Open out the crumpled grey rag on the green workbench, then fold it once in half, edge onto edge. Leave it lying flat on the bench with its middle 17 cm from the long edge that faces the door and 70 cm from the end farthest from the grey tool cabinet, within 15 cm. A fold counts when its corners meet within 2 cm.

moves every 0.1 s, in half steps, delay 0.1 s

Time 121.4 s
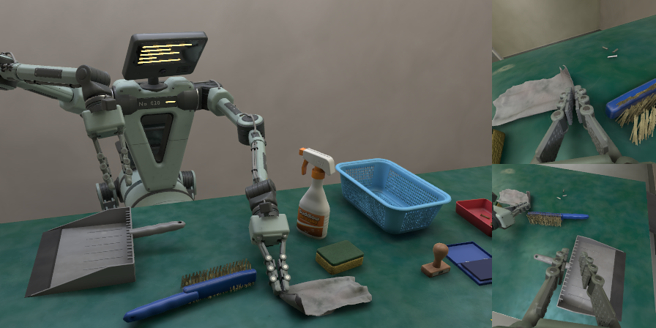C524 R434605454532578447408513463024e340564526 L524647422516543411402500483004e509610560

L507508502
hold
hold
hold
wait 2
L507500502
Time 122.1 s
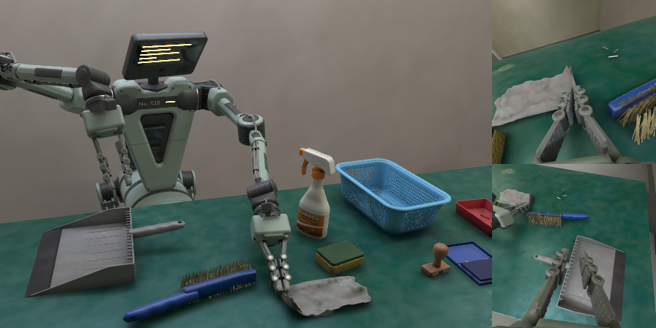C524 R434605455532578447408513463024e340564526 L525647422515543411401499483002e509611561

L511490504502496499500
L515474503499494498500
L516460500496494498500
Re500502500 L521452500494492500500e506470500
L526450499494490500500
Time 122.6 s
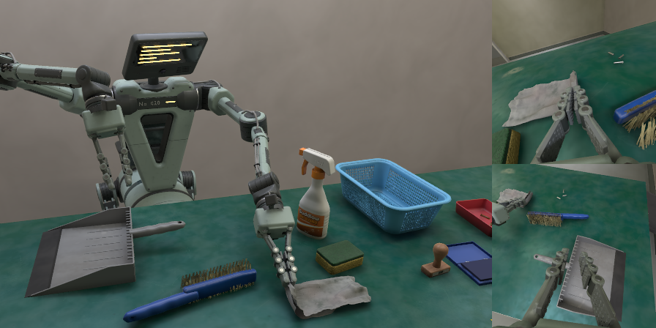C524 R434605454532578447408513463024e340565526 L529640422520541411403500478002e511606561

L533448498493490498500
L536448499493490498500
L541448499493488498500
L541450499493486498500
L545454501492486497500
